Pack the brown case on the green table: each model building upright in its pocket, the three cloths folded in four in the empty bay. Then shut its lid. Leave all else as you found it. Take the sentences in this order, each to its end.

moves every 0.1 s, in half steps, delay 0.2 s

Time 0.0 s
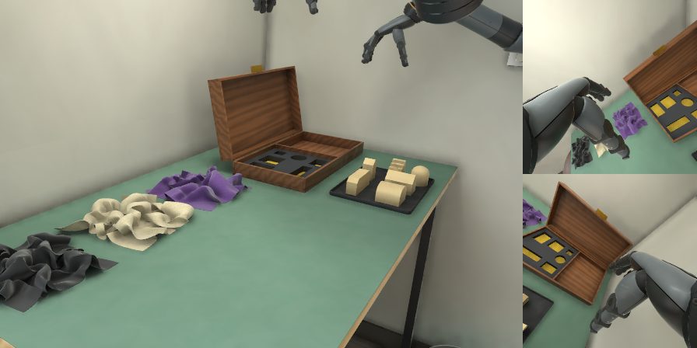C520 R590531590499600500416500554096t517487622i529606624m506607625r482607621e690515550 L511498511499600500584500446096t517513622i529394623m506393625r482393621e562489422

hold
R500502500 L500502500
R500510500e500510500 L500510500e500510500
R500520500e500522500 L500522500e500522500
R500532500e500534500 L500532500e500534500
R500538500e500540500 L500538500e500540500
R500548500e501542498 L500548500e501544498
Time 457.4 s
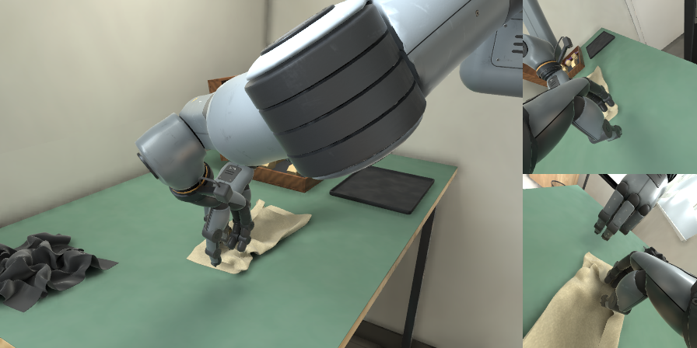C520 R487604443501600500444500417020t517530623i525567624m506567624r487540565e555498499 L485593411500600500447500415040t517481624i526425624m506425624r487460567e509512321

Rm500502500
Rm500502501
hold
hold
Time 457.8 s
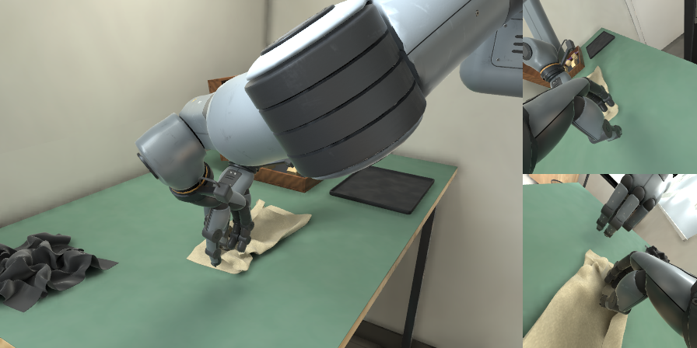C520 R487606443500600500443500418027t517526624i525569625m506569625r487540567e555500499 L485593411500600500447500415040t517481624i526425624m506425624r487460567e509512321

Rm500501500
R500502500
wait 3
Rm500501500
Rm500499500
Rm500499500
hold
Rm500501500
Rt500504500i500497500m500498500
Rt500506500i500495500m500495500
R501502503t500506500i499495500
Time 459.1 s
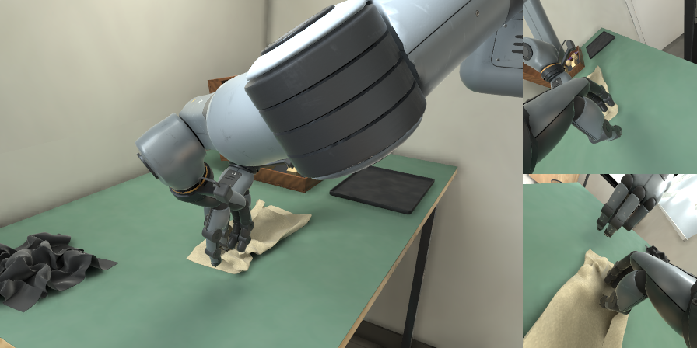C520 R487606443500600500443500418027t517525624i525569625m506568624r487540567e555500499 L485593411501600500447500415040t517481624i526425624m506425624r487460567e509512321

R503502504t500506500i499494500m500495500
R504500506t500505500i499494500m500495500
R506500507t500505500i499494500m500495500
R506502507t500505500i499494500m500495500
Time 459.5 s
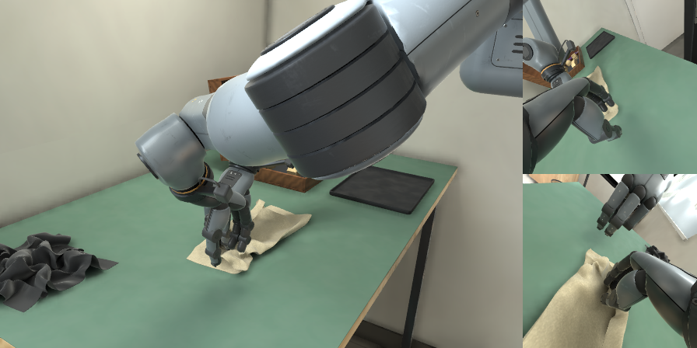C520 R487607443500600500443500418015t517532624i525563625m506563624r487540567e555500499 L485593411501600500447500415040t517481624i526425624m506425624r487460567e509512321

R504502506t500506500i499494500m500495500
R504502506t500506500i499494500m500495500
Rt500506499i499493499m500495500
R503502504t500507500i499493499m500495500
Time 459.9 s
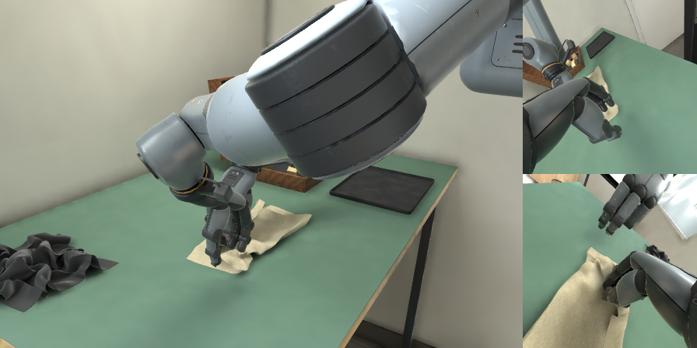C520 R488607445500600500443500418002t517538624i524556625m506558625r487540567e556500500 L485593411501600500447500415040t517481624i526425624m506425624r487460567e509512321

Rm500494499
Rt501505498i500496499m500498499
Rt502517494i499491496m500492496r500500499
Rt504528489i499486494m500488494r500500497
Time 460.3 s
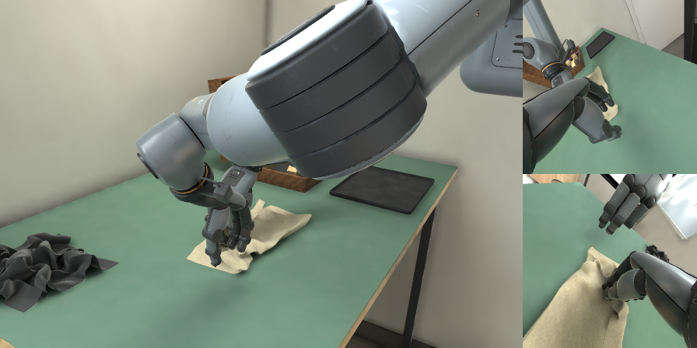C520 R488606445500600500444500417000t516539625i524551625m506554625r487540567e557500501 L485593411500600500447500415040t517481624i526425624m506425624r487460567e509512321

Rt505536484i499482492m500484492
Rr500500497
Rr500500497
Rr500500497
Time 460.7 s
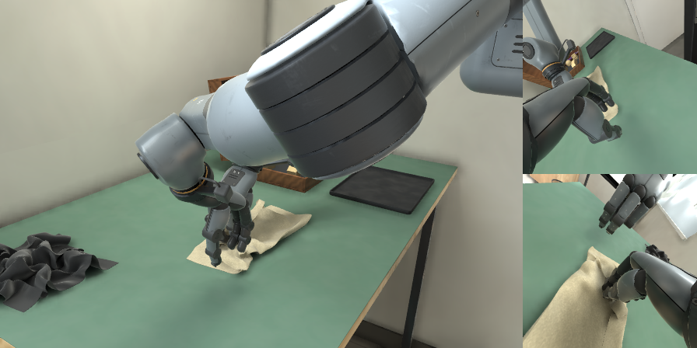C520 R488607445500600500444500417000t516541625i524550625m506553625r487540564e557500501 L485593411500600500447500415040t517481624i526425624m506425624r487460567e509512321

R502502501r500500497
Rr500500497
hold
R500498500r500501498
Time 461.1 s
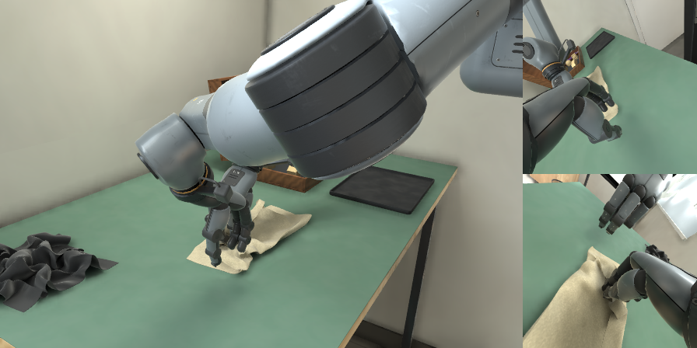C520 R488607445500600500444500417000t515541625i524549624m506553625r487540561e557500501 L485593411501600500447500415040t517481624i526425624m506425624r487460567e509512321

R498492499r500501498
R496484498
R495478496i499484493r500501499
R494474495
